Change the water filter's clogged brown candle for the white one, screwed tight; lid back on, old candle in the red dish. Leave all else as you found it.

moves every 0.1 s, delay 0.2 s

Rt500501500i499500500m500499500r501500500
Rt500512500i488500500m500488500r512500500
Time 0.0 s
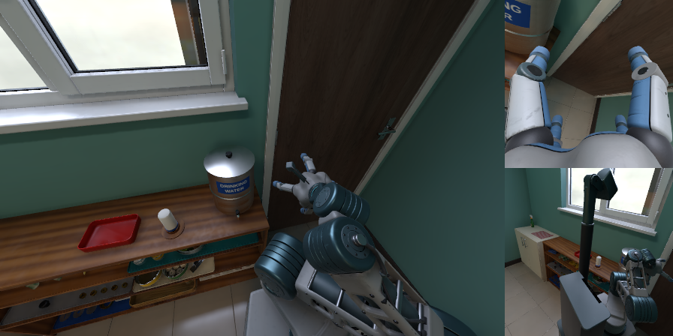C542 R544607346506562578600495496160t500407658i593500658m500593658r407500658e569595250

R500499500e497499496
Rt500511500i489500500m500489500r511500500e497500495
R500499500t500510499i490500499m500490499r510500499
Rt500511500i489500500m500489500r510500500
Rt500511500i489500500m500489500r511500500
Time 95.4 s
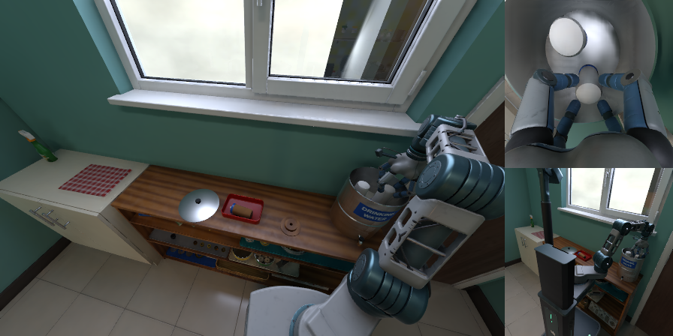C542 R637628360500600500595500532053t500464657i536500658m500536658r464500658e595558301

R500500500500448500500
R500500500500448500500
R500500500500448500500
R500500500500448500500
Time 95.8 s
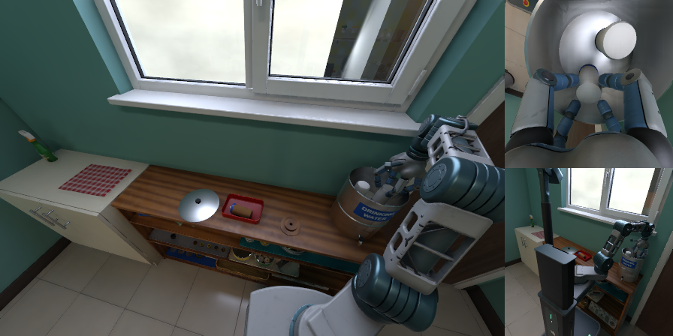C542 R637628360500600500535500594053t500464657i536500658m500536658r464500658e597559299

R500500500500448500500
R500500500500447500500e506503496
R500500500500447499500
R500500500500448499500
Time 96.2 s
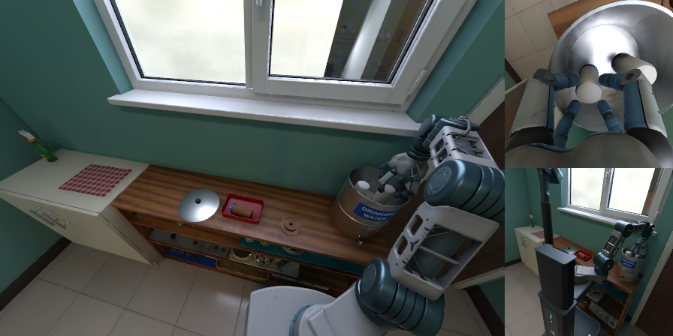C542 R637628360500600500458500591053t500464657i536500658m500536658r464500658e599560298

R499500500500448500500
R499501500500448500500
R501501500500448500500
R500500500500447500500
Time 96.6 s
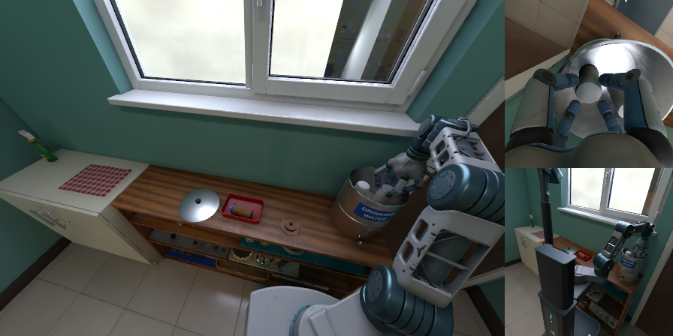C542 R637628360500600500406500534053t500464657i536500658m500536658r464500658e600561297

R500501500500447500500
R500502500500450500500
R500502500500462499500
R499503500500475499500t500505500i494500500m500494500r505500500
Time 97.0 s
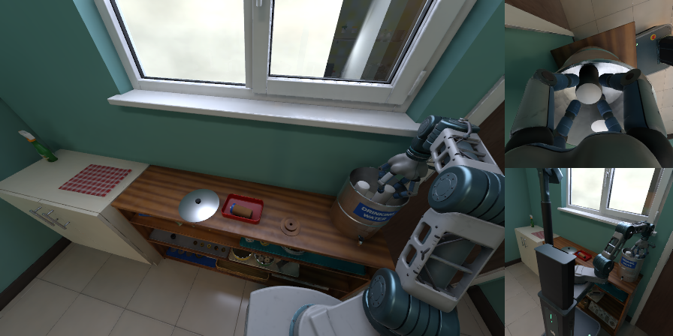C542 R637629360499600500409499458053t500464657i536500658m500536658r464500658e602562297

hold
R501501500500500500500t500505500i494500500m500494500r505500500
R500501500500505500500t500501499i497500499m500498499r502500499
R500501500500510500500t500510496i485500494m500485494r515500494
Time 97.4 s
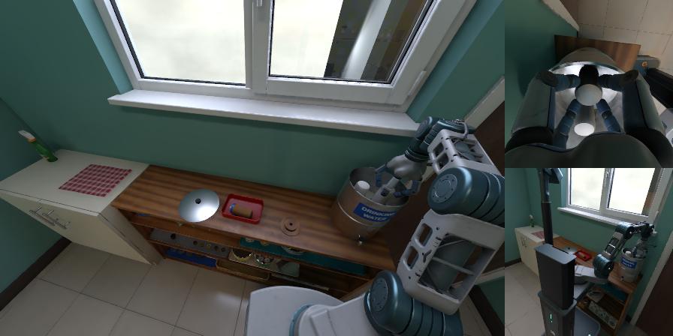C542 R637629360500600500420500440047t500467658i533500658m500533658r467500658e601562297

R500501500500526500500t500518492i472500487m500472487r528500487e501502498
R500500500501544500500t500524489i465500481m500465481r535500481
R500500500501552500500r534500482
R500500500500553501500t500522490
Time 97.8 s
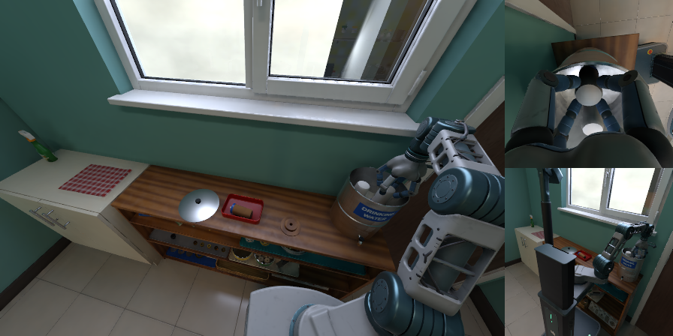C542 R637629360500600500403500474044t500468657i531500657m500531657r468500657e601562297

R501500500500554501500m500467482
R500500500500554500500
R500500500500554500500
R500500500500553500500
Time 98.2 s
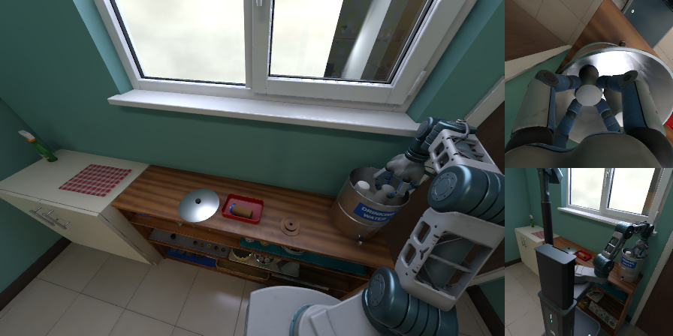C542 R637630360500600500414500552043t500468657i531500657m500531657r469500657e600561297

R500500500500553500500
R500500500500554500500
R500500500500554500500
R500500500500553500500
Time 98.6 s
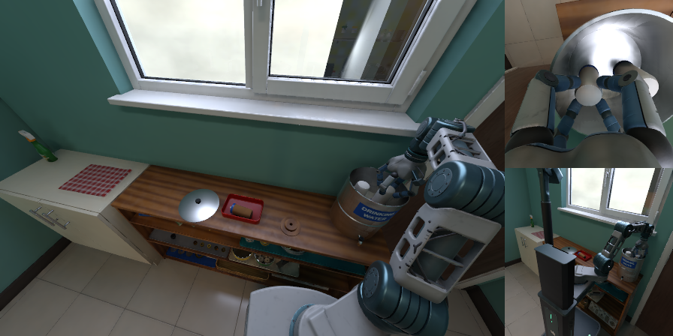C542 R637630360500600500468500595043t500468657i531500657m500531657r469500657e599560298

R500500500500553500500e500500500
R500500499501554501500
R500500499501554501500
R500500500500552500500
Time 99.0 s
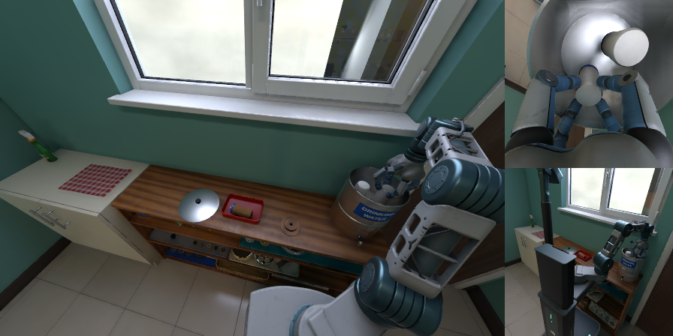C542 R637630360500600500546500589043t500468657i531500657m500531657r469500657e598559299

R500500500500546500500
R500500500500539500500
R500500500500532500500
R500500500500525500500
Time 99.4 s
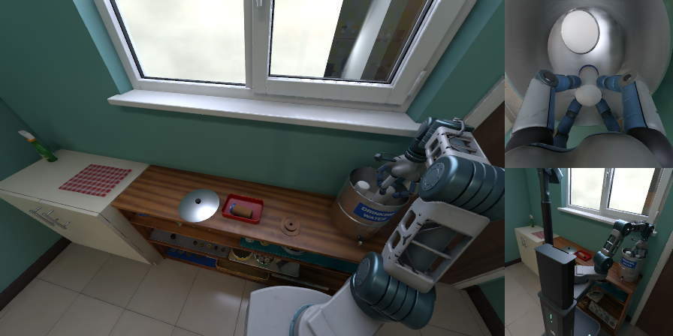C542 R637630360500600500596500530043t500469657i531500657m500531657r469500657e596559301

R499500499500515500500
hold
Ri469500484m499468483
hold
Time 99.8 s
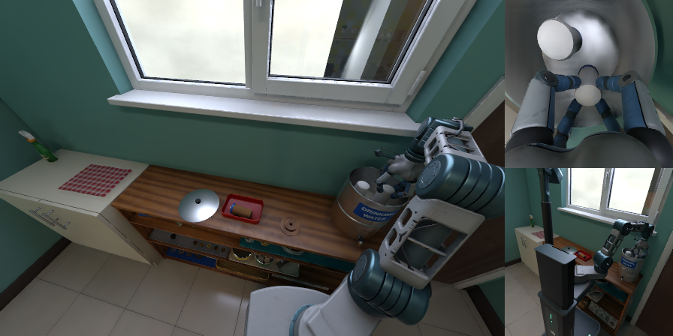C542 R637630360500600500600500509042t500469656i529500657m500530657r469500657e595558301

R499500499500505500500
R499500499500511500500
R499500499500515501500
R499500499500513501500
hold
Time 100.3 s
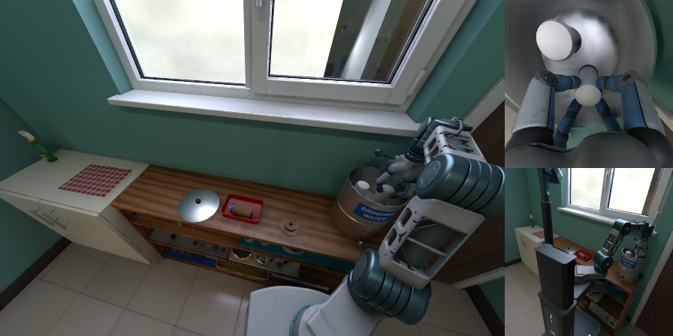C542 R637630360500600500600500506042t500469656i529500657m500530657r468500657e595558301

Rt500521491i470499484m499469483r535499481
Ri470499484m498468483r536499481
Rt500516493i477499489m499476488r528499487
R499500498500504501500t500506498i492500497m500491497r510500497
R499501498500501501500t500499500i501500500m500501500r499500500
Rt500497500i503500500m500503500r497500500
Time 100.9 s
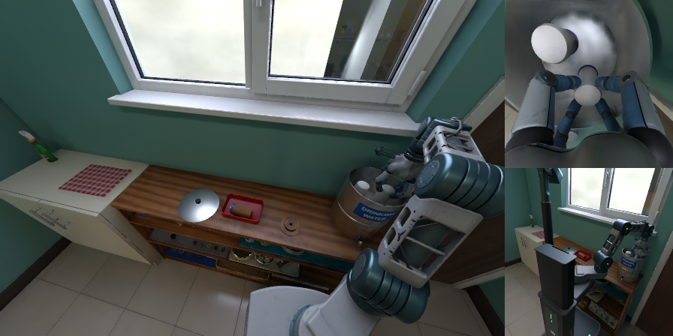C542 R637630360501600500600499500042t500469656i529500657m500530657r467500657e595558301

R499500499t500497500
R500492498
R500483498501501500500i502500500m500501500r499500500
R496480497505500497500i503500500m500502500
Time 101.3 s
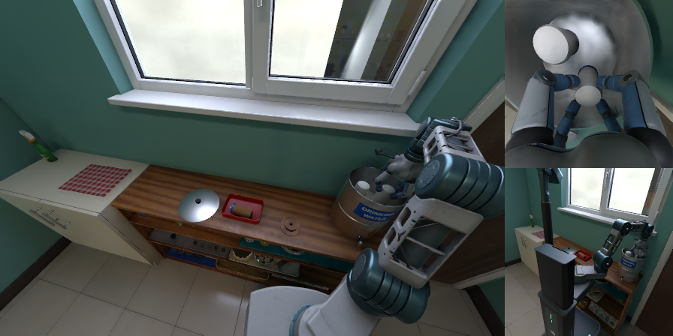C542 R637630360501600500600499500048t500466656i531500657m500533657r464500658e595558301

R492482496509500494500t500498500i505500500m500504500r498500500
R490484495513500491500t500497501i505500501m500504500r498500500
R488486494515500490500t500496501i505500501m500504500r497500500
R479488495514498491500
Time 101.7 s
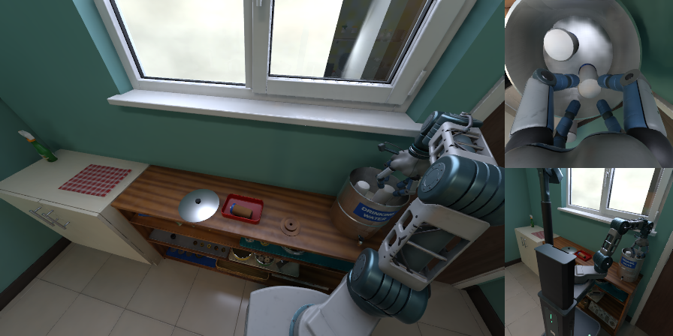C542 R635622359505600507600495499051t500465656i534500657m500535657r463500658e591555295

R470489497511495492500m500502500
R459493502506491496500
R451497505500488499500
R449499507497487501500e493501492
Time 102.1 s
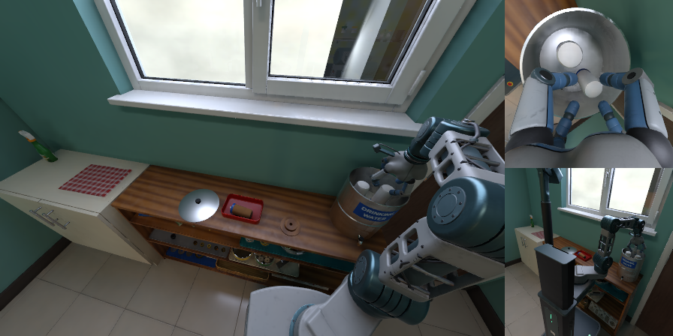C542 R627617358518594527598481500059t500461657i539500658m500539657r461500658e579552278

R448499507497487501500
R448499506498487501500
R447500507498486501500
R448500507498486502500
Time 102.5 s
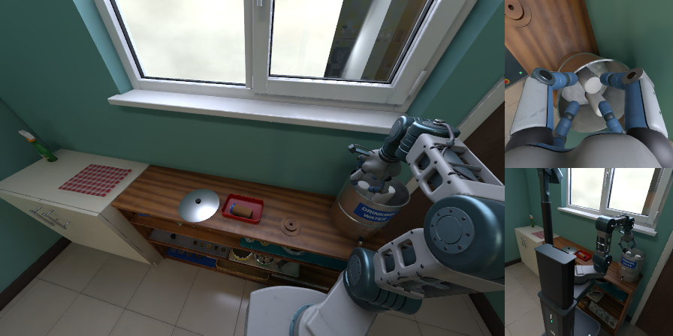C542 R605616360514595529596480518059t500461657i539500658m500539657r460500658e574552273

R449499507499487502500
R448499507499487501500
R447499507499487501500
R448500507499486501500
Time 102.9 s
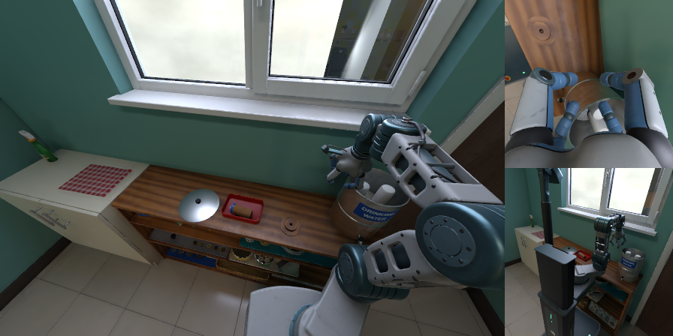C542 R582616363506595529591482538059t500461657i539500658m500539657r460500658e571553272

R449499506500486501500
R448499506500487501500
R448499507500487501500
R448499507500486501500
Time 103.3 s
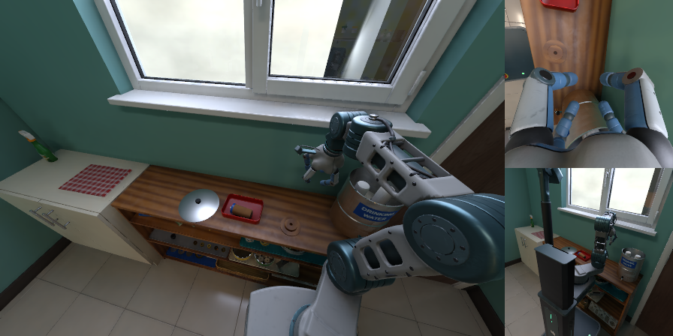C542 R559616366500596529581483556059t500461657i539500658m500539657r460500658e569553276

R448499506501486502500e494498517
R448499506501487502500
R449500507501487501500
R448500507502487501500
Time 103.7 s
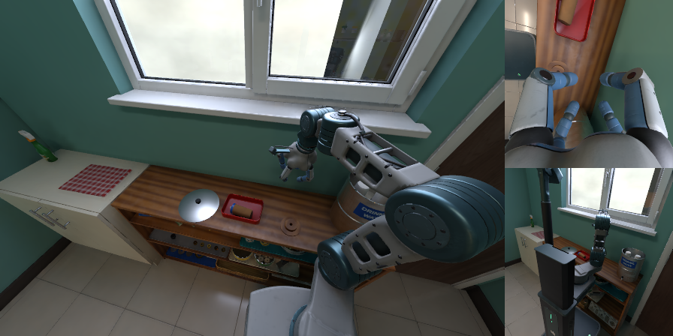C542 R536615369493596529569484571059t500461657i539500658m500539657r460500658e566552283

R448499506502487501500
R449499506502487502500
R448499507503487502500
R448500507503487501500
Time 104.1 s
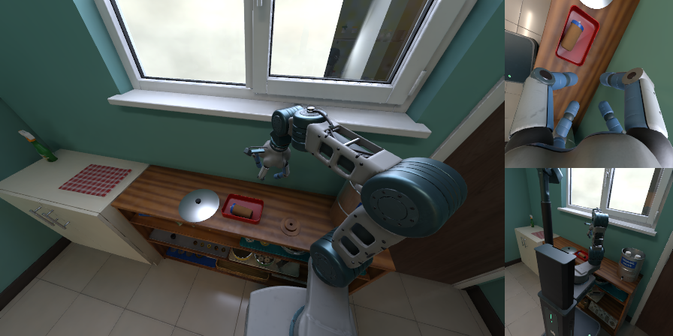C542 R514615372487595528554483583059t500461657i539500658m500539657r460500658e559552291

R448499506503486501500
R448499507503486501500
R449500507503487501500
R449503506503488501500
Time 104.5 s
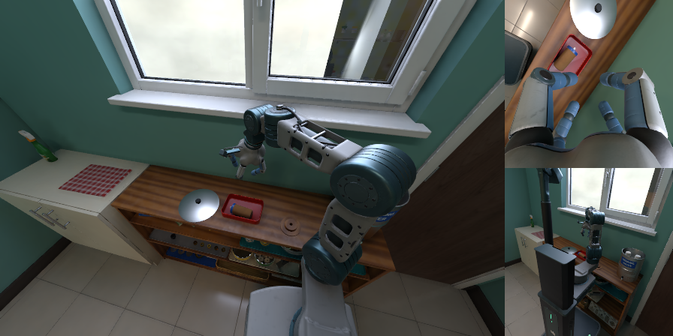C542 R490615375479594528536480591059t500461657i539500658m500539657r460500658e548552300

R449506506504488502500r501500500
R450511507504488502500
R452516506504488501500t500501500i498500500m500499500r502500500
R454523506503488500500i499500500r501500500
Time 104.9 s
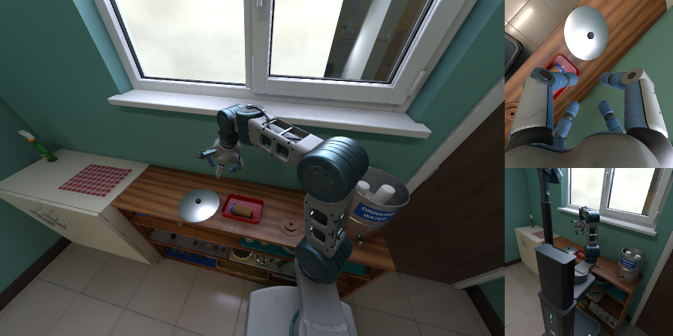C542 R468616378473592528519477595059t500461657i539500658m500539657r460500658e535554308

R457529505503489500500i498500500r501500500
R463536505503491500500t500504499i494500498m500494499r506500498
R469541504502493500500t500502500i498500500m500497500r502500500
R476545504501494500500t500504499i493500498m500494499r507500498
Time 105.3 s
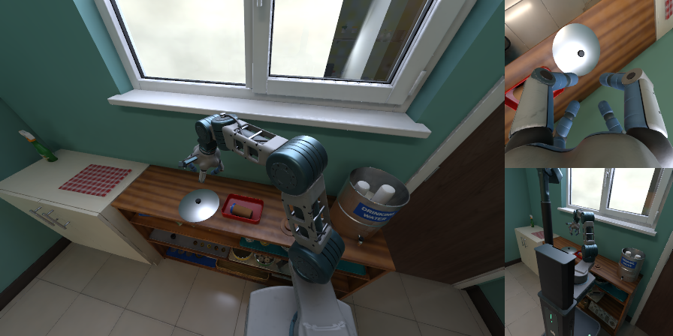C542 R447625381468591526502473596058t500462657i538500658m500539657r462500658e521558315

R482548503501495500500t500501501i500500501m500499501r500500501
R489550502501497499500t500504499i494500499m500495499r506500499e485519513
R493550501500499499500t500499501i502500501m500501501r498500501e486519512
R498545502499500499500t500501500i501500500m500501500r499500500
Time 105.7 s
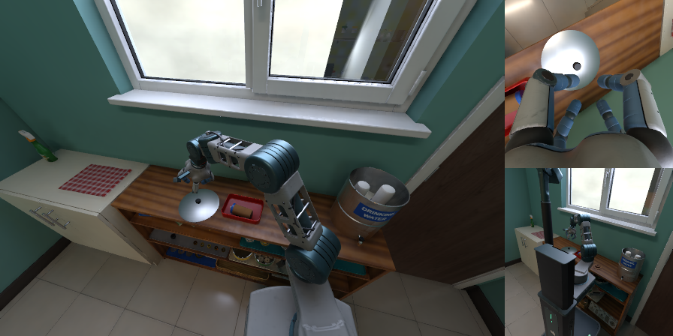C542 R436645382467591525492471595049t500465657i533500657m500534657r467500657e510565321

R500538501t500499501r498500501
R501527500m500501500
R501517499500500500500
R501508500
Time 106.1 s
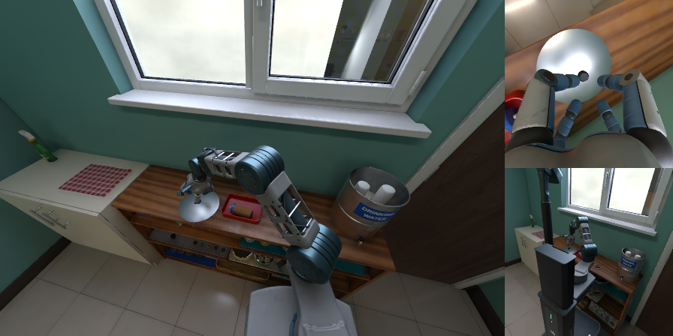C542 R433666383468592523490472596049t500466658i533500657m500534657r466500657e504573327

R500503500
hold
hold
R498506501498500497500t500503499i498500500m500498500r504500499
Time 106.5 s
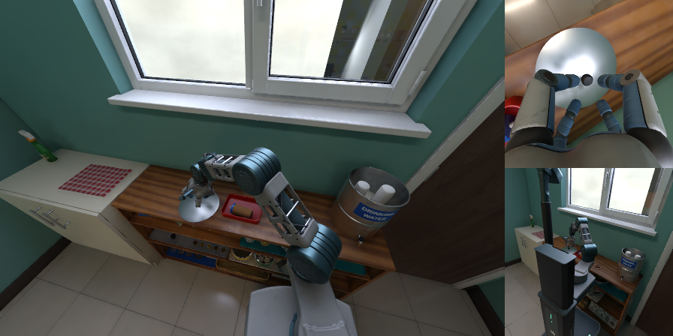C542 R433669383468592523490472596049t500466658i534500657m500534657r466500658e503574327

R496512503496500495500t500507498i492500498m500491498r510500497
R493518505495500493500t500505500i496500501m500496501r504500500
R492521506495500492500t500501500i498500500m500498500r502500500
R493521505496500494500t500507498i490500497m500490497r510500497
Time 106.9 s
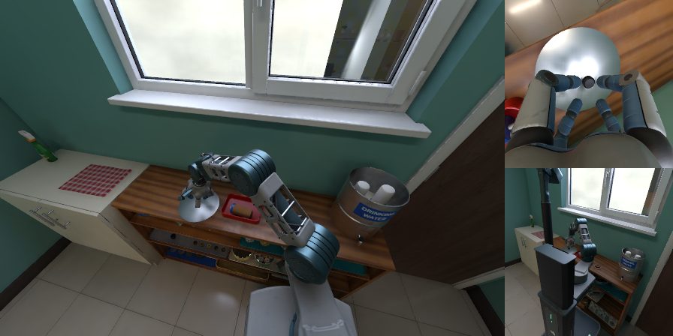C542 R432674384474595519488478597039t500471657i529500656m500529656r472500656e498579330

R495519504498500497500t500502499i498500499m500497499r502500499
R497515503499500499500t500506498i490500497m500490497r509500497
R498512502t500499501i500500501m500500501r499500501
Rt500505498i492500497m500492497r508500497
